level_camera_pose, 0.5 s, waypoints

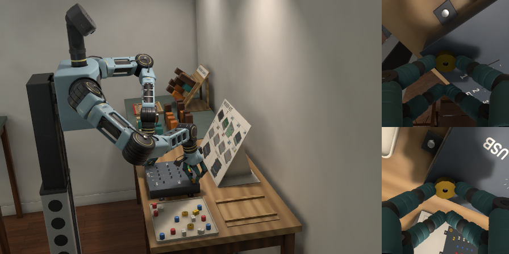R -13 840 1703, 15 98 13, -65 0 76, 18, tips 18 -17 131, 19 17 131, -19 7 127, -19 -6 127. L -237 841 1868, -9 98 -18, 90 0 -43, 18, tips 18 17 130, 19 -17 131, -19 -7 127, -19 5 127. Base. Camera 902, -2 34 94, 100 4 0
R497710676515598513435500576018t500500500i500500500m500500500r500500500 L441710717491598482590500457018t500500500i500500500m500500500r500500500 B500500500

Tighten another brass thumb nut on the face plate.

R498710673520598498510500600005t500501500i500499500 L438710719482598493532500405005i500502499
